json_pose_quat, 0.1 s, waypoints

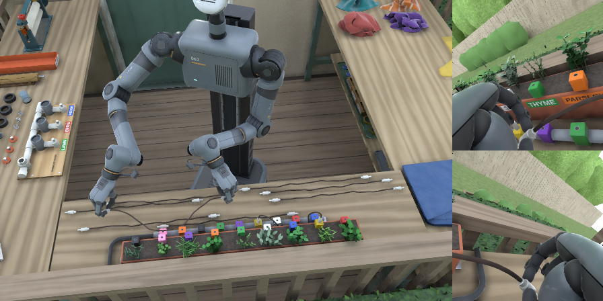R 717 -219 130, 26 3 -96, 93 -29 24, 0, tips 16 36 107, 25 58 110, 6 45 63, -14 43 57. L 521 184 123, 18 11 -98, -48 -86 -19, 0, tips 17 -35 107, 25 -58 110, 6 -45 63, -14 -43 57. Base. Camera 1218 467 1412, -56 -22 -80, -33 94 -3
{"right": {"position": [0.717, -0.219, 0.130], "rotation": [0.069, 0.795, 0.592, 0.114], "gripper": 0.000, "thumb": [0.016, 0.036, 0.107], "index": [0.025, 0.058, 0.110], "middle": [0.006, 0.045, 0.063], "ring": [-0.014, 0.043, 0.057]}, "left": {"position": [0.521, 0.184, 0.123], "rotation": [0.078, -0.961, 0.256, -0.074], "gripper": 0.000, "thumb": [0.017, -0.035, 0.107], "index": [0.025, -0.058, 0.110], "middle": [0.006, -0.045, 0.063], "ring": [-0.014, -0.043, 0.057]}, "base": [0.000, 0.000, 0.000]}

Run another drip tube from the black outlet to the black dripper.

{"right": {"position": [0.720, -0.206, 0.139], "rotation": [0.043, 0.809, 0.569, 0.141], "thumb": [0.018, 0.043, 0.104], "index": [0.024, 0.051, 0.105], "ring": [-0.013, 0.041, 0.057]}, "left": {"position": [0.532, 0.177, 0.130], "rotation": [0.065, -0.964, 0.236, -0.108], "thumb": [0.019, -0.042, 0.105], "index": [0.024, -0.049, 0.104], "ring": [-0.013, -0.042, 0.057]}, "base": [0.000, 0.000, -0.001]}
